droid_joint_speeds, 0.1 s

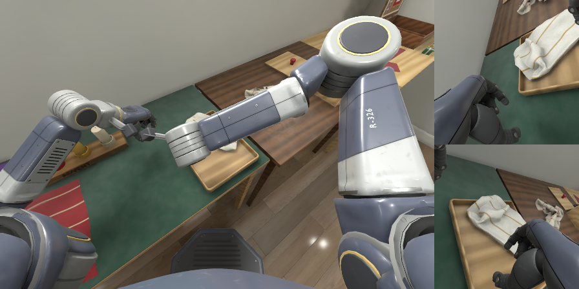R joints -3 107 -106 107 67 -88 125, 396 57 111, 3 5 -100, 98 -20 2, 26, tips 15 18 124, 16 75 125, 6 44 74, -10 40 66, -21 39 60. L joints 72 64 -74 114 63 -76 5, 468 246 110, 5 5 -100, -89 46 -2, 26, tips 15 -18 125, 15 -75 126, 7 -44 74, -10 -40 66, -21 -39 59. Torso joints 466. Base. Head 0 55. Camera 105 1 556, 57 0 -82, 0 -100 0

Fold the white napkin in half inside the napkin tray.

[0.15, 0.01, 0.01, -0.20, -0.09, 0.59, -0.88, 0.73, 0.000, 0.000, 0.000, 0.000, 0.000, 0.000, 0.000, 0.000, 0.000, 0.000, 0.000, 0.000, 0.000, 0.000, 0.000, 0.35, -0.04, 0.00, 0.32, -0.29, -0.27, 0.57, 0.72, 0.000, 0.000, 0.000, 0.000, 0.000, 0.000, 0.000, 0.000, 0.000, 0.000, 0.000, 0.000, 0.000, 0.000, 0.000, 0.014, 0.000, 0.000, 0.00, 0.00, 0.00]
